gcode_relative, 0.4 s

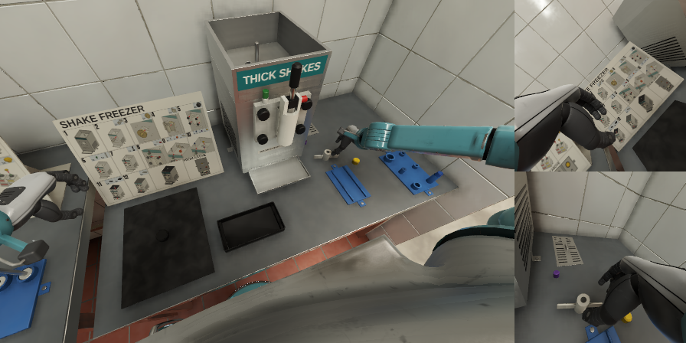R 495 -479 802, 25 23 -94, 68 -73 0, 36, tips 15 12 124, 15 82 126, 6 43 74. L 449 278 969, 31 -5 -95, -94 16 -31, 36, tips 16 -21 124, 24 -72 125, 6 -72 125. Base. Camera 138 -25 1344, 53 -20 -82, -35 -94 0

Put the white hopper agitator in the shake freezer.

T1 G91 G1 X1.0 Y1.1 Z-4.2 A0.0 B0.0 C0.0 S35.9
